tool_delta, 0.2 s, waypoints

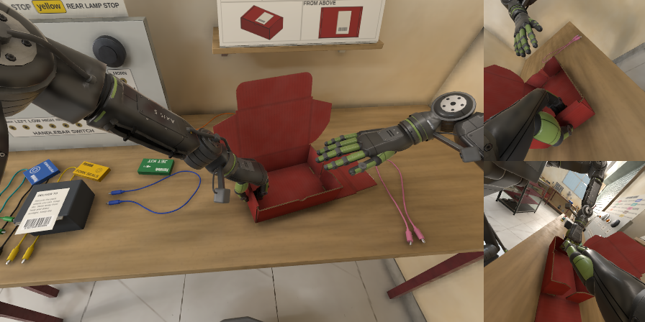R 278 434 358, -26 96 -3, -96 -27 -8, 28, tips 55 104 74, 26 140 101, 5 154 101, -18 145 98, -40 123 85. L 25 505 337, 0 100 2, -96 1 -27, 8, tips 16 -33 124, 23 -56 124, 6 -56 123, -10 -43 52, -22 -42 51. Base. Camera 547, 0 74 68, 100 0 0

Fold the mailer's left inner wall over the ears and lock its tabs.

R499500501500500500501t500500500i500503496m500500500r500499500l500500500 L504503512500503500492t503473488i499510496m499508496r499500505l501501501 B500500500
